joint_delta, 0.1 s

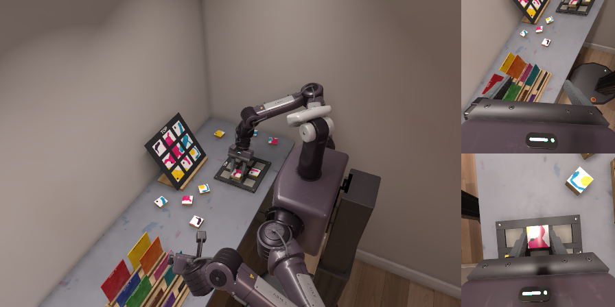R joints 115 71 -124 117 -60 19 -133, 415 -228 57, 0 40 -91, 100 0 0, 45. L joints 86 137 -51 138 -65 52 -132, 284 352 286, 49 -47 -73, -86 -40 -32, 110. Torso joints 704. Base. Camera -65 734 1180, 34 -65 -68, -89 -45 -3

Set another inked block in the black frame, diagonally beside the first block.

R492499498497508494498491 B500500500
